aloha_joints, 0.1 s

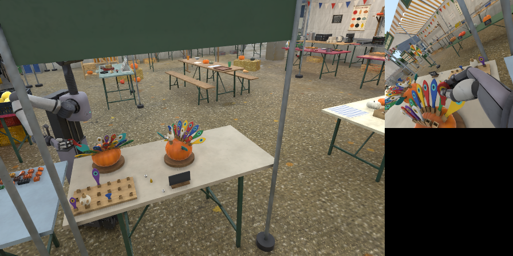R joints 46 146 78 128 59 -43 -60, 259 -421 284, 78 61 -16, 58 -79 -21, 0, tips 12 34 105, 20 44 106, 4 47 105, -9 35 47. Torso joints 825. Base. Camera 1239 -1516 936, -16 89 -43, 99 15 -5
[0.803, 2.549, 1.354, 2.238, 1.029, -0.745, -1.040, 0.00, 0.012, 0.034, 0.105, 0.020, 0.044, 0.106, 0.004, 0.047, 0.105, -0.009, 0.035, 0.047, 0.825, 0.000, 0.000, 0.000]

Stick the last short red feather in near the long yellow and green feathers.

[0.888, 2.471, 1.218, 2.333, 1.133, -0.726, -1.272, 0.00, 0.018, 0.068, 0.085, 0.015, 0.025, 0.096, 0.004, 0.032, 0.096, -0.009, 0.035, 0.048, 0.825, 0.000, 0.000, 0.000]
